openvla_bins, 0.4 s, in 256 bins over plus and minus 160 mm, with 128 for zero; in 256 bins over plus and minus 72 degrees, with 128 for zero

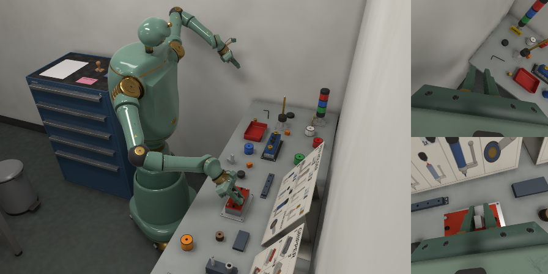R 151 271 1460, 65 73 21, -39 55 -74, 19. L 198 -439 2084, 68 58 45, 5 58 -82, 19. Base. Camera 1157, -4 -81 -59

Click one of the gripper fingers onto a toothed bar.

128 131 131 128 128 128 0 128 128 128 128 128 128 43 128 128 128
